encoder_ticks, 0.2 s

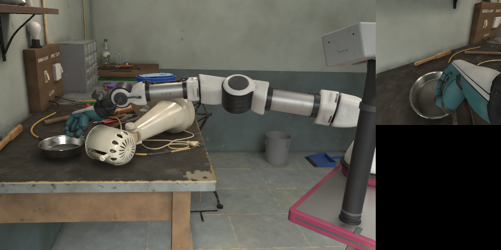R joints -20 82 58 26 114 -32 -120, 1085 435 60, 5 61 -79, 100 -2 4, 0, tips 18 38 106, 20 51 107, 7 45 65, -10 42 58. Camera 87 989 457, 62 -73 -30, -76 -65 3
1825,2977,2705,2349,3349,1688,687,0,18,38,106,20,51,107,7,45,65,-10,42,58

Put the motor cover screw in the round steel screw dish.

1825,2979,2705,2349,3349,1690,688,0,18,41,104,20,48,106,7,44,65,-10,42,58
